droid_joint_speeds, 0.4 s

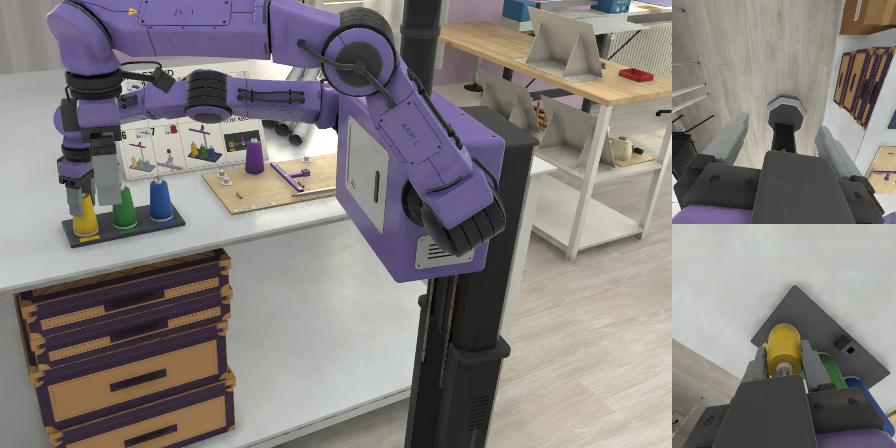R joints 99 4 -51 45 77 -78 12, 634 -485 961, 7 -4 -100, -49 -87 0, 45. L joints 151 -4 19 63 28 -107 52, 555 114 1288, 0 0 -100, 0 -100 0, 94. Torso joints 824. Base. Camera 532 1013 1689, -29 -83 -48, -95 31 4

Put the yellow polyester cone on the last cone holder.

[-0.01, -0.01, -0.01, -0.01, -0.01, 0.00, 0.02, 0.30, 0.00, 0.00, 0.00, 0.00, 0.00, 0.00, 0.00, 0.00, 0.000, 0.000, 0.000, 0.000]
